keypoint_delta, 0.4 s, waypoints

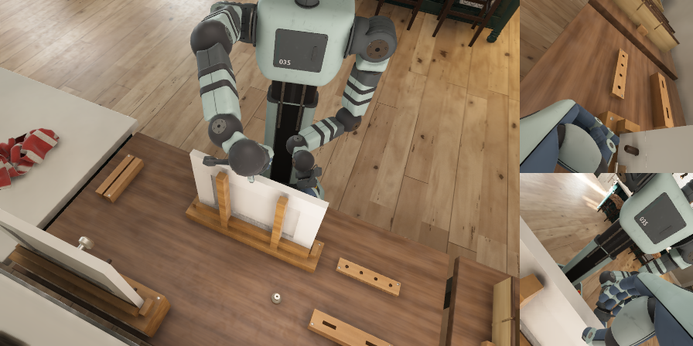R 13 669 482, -1 100 0, 34 0 94, 37, tips 12 15 104, 18 64 106, 4 64 105, -10 64 102. L 190 924 468, -34 16 -93, -75 -64 17, 0, tips 18 -37 67, 14 -40 105, 5 -37 62, -8 -33 56. Base. Camera 1007, 3 81 58, 100 -4 0

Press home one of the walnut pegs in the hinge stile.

R500500500498500496501500504t500499500i500500500m500500500r500500500 L471511484527490488523494492t500500500i500501500m500500500r500500500 B500500500
